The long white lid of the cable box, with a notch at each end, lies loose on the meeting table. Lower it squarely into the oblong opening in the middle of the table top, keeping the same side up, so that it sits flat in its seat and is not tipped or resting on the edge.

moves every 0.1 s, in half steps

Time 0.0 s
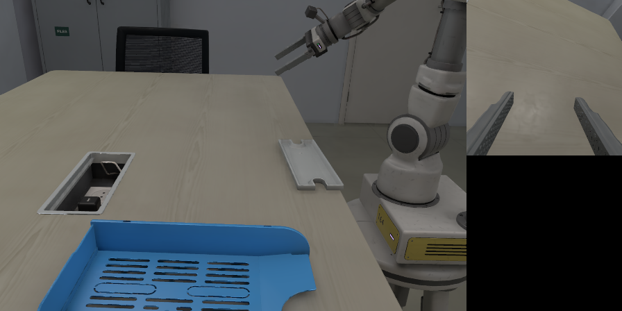C523 R533552547423558526508468595080e612482458

R500500500500500500496
R502502495504494500500
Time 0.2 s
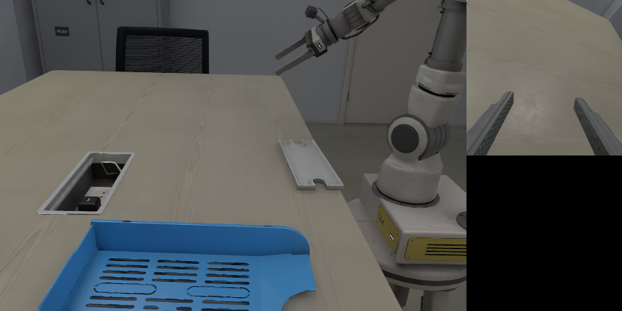C523 R533552547423558526508468594080e612482458

R503504489510486497493
R506506481516476496500
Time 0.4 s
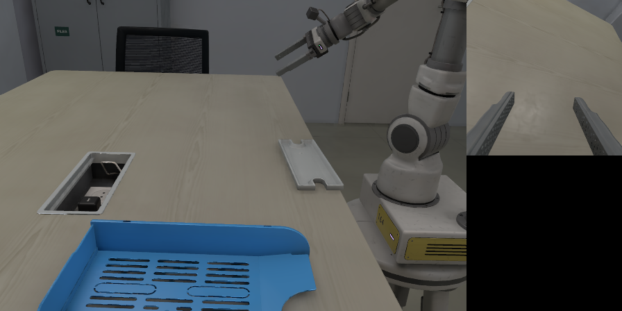C523 R533552546422558524502464593073e612482458

R505508477522470495491
R506510474524466494500
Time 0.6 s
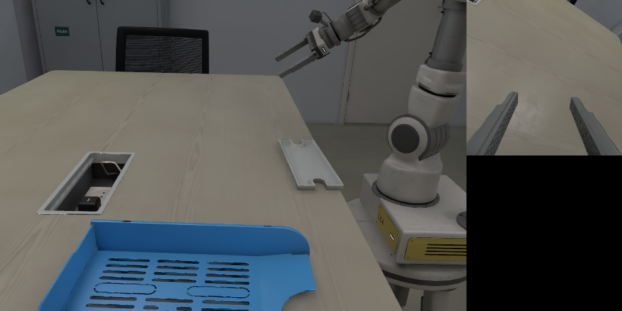C523 R534553544420557520491457590069e612482458

R506510474524466494496
R508512473522466495500
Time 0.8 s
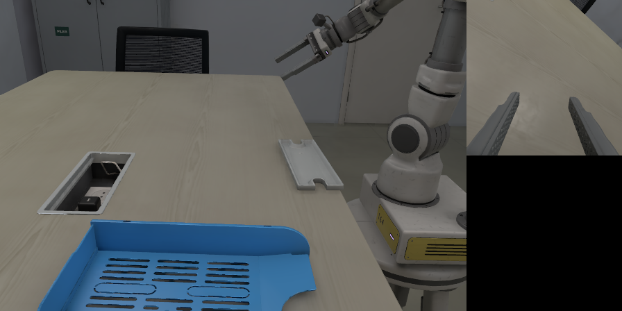C523 R535554541420558515480450584065e612482458

R507512471524466494497
R507512471523466492500
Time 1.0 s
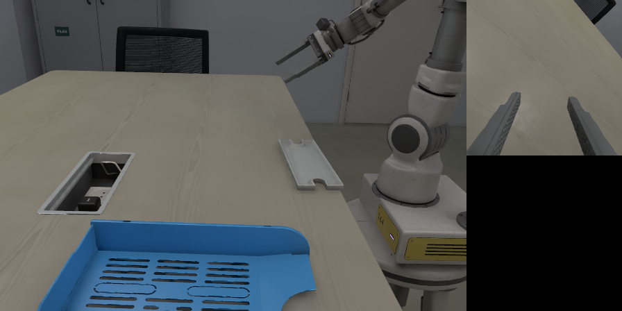C523 R535555538419558511470444577062e612482458

R508510473523466492496
R508510473522466495500
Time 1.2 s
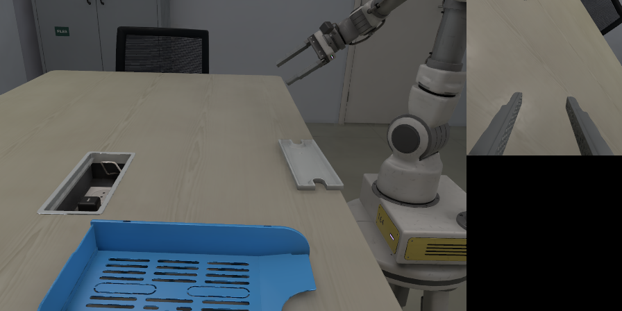C523 R536556536420560506460439568058e612482458

R508512473522466495496
R508514473524466494500
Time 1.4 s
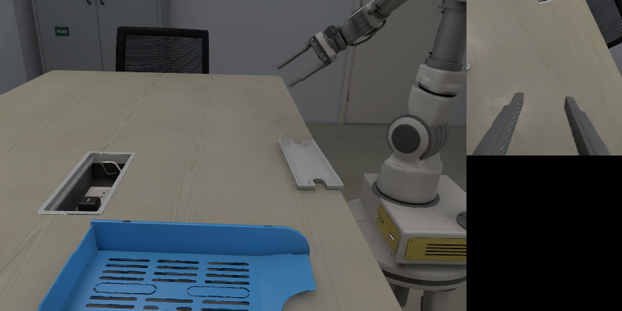C523 R537557533420561501451435558054e612482459

R507512476524466494497
R509512475524464494500
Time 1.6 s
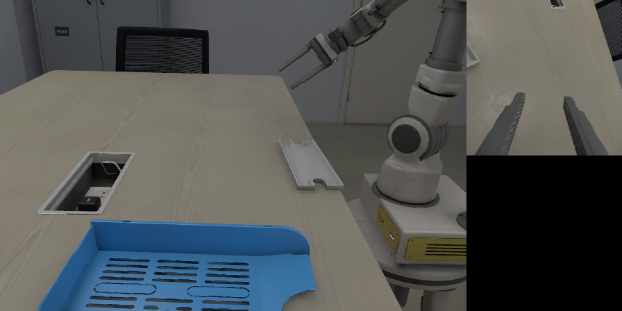C523 R538559530422562497444431547051e612482459

R509512475524466494496
R509512475524466494500
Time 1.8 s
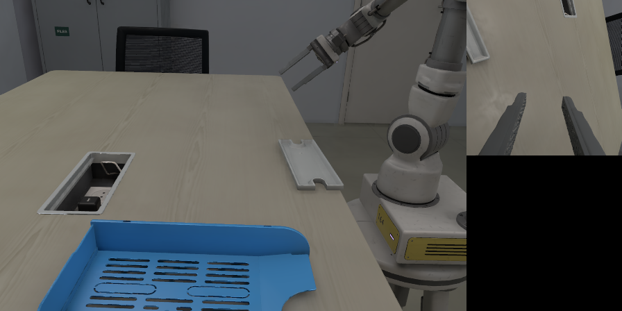C523 R539560528424564494438429534047e612482459

R509512475524466494496
R507514476521466493500
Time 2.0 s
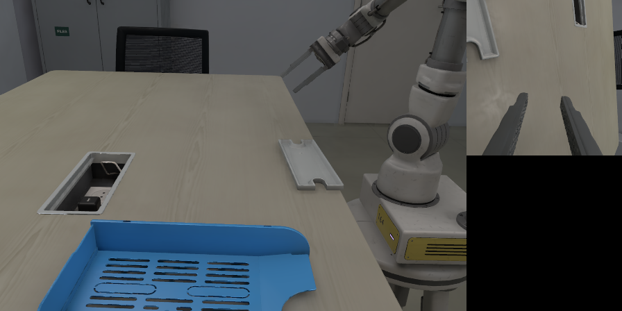C523 R540561525426566490433428520043e613482459

R509514475521466493497
R509514475524466494500
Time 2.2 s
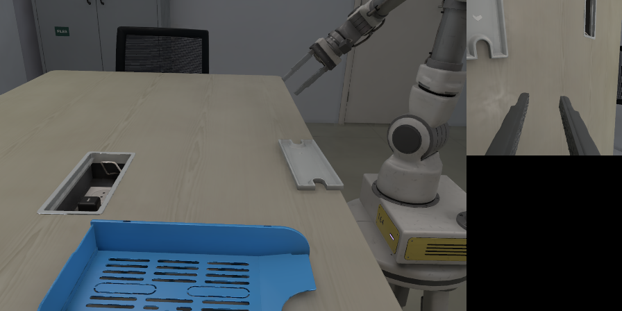C523 R540562523429569487430429507040e613482459

R509514475524466494496
R507514476524466494500
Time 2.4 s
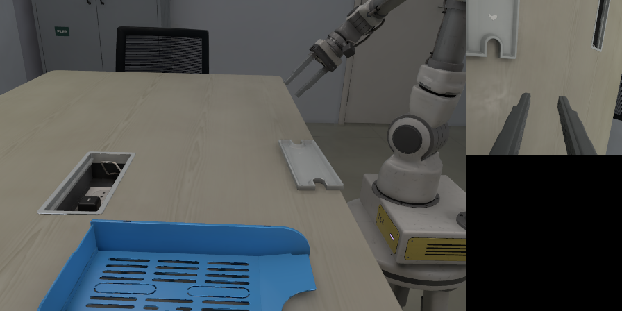C523 R541564521432571484429430493036e613482458

R508514477524466494496
R507512480518472495500
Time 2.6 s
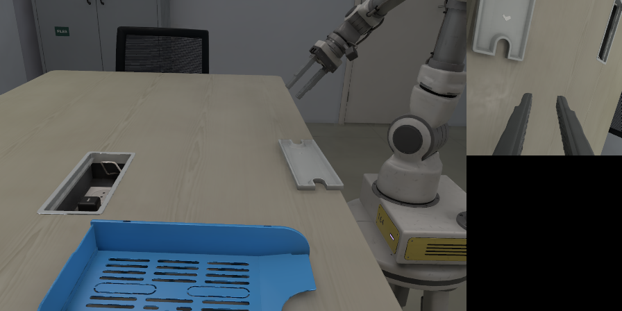C523 R542565518435574483429433479032e614482458

R503506489510486497500
R501502497
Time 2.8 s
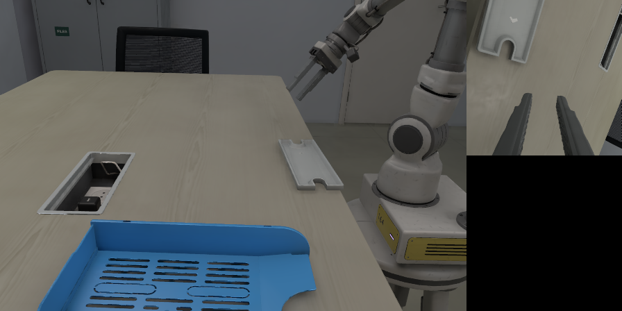C523 R542566517436575482429434475032e614483458

hold
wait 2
R500500500500498500500
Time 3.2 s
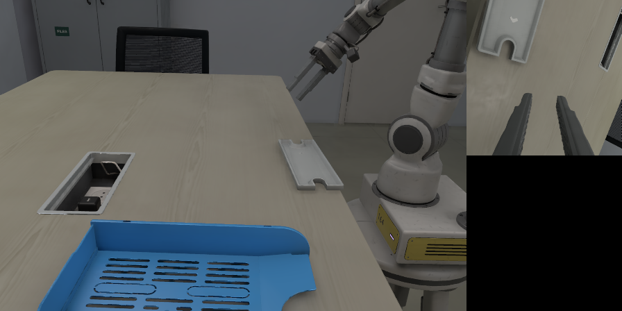C523 R542566517436575482429434475032e614483458

R500504496502496499500
R500508491503492496500
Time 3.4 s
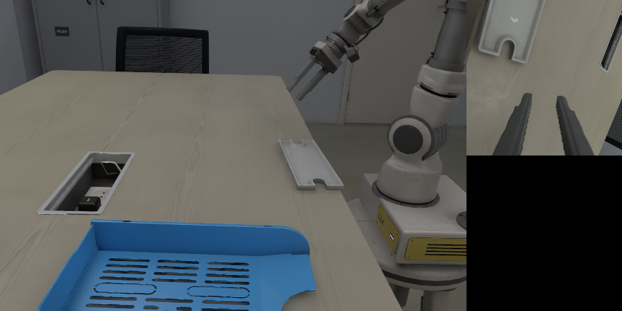C523 R542566517437575482429434474032e614483458

R499514482505486493500
R501518477508480489500
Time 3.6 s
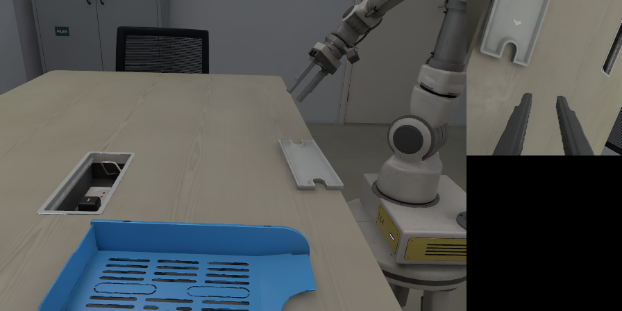C523 R542567516439577480429436470032e614483458

R502522470511472487500e510500506
R502526467515468485500e515502510
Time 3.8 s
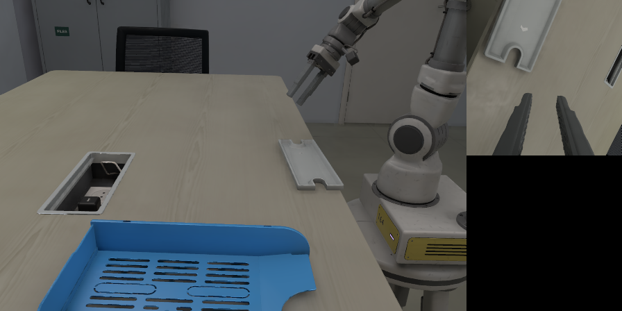C523 R543569513444580478429440462032e615483458

R502528467516462484500e514502513
R504530466519460481500e510500515
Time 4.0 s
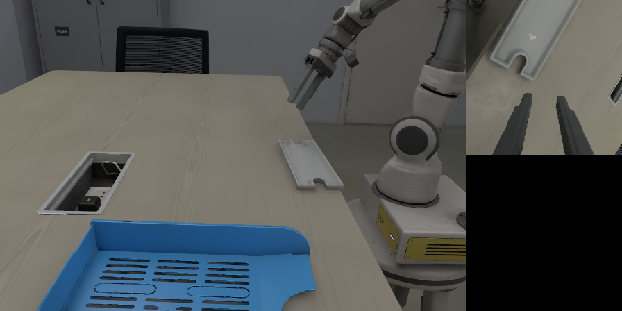C523 R543572510451584476432446450032e616483460

R505530468522456481500e510500518
R506530469524452482500e510500518
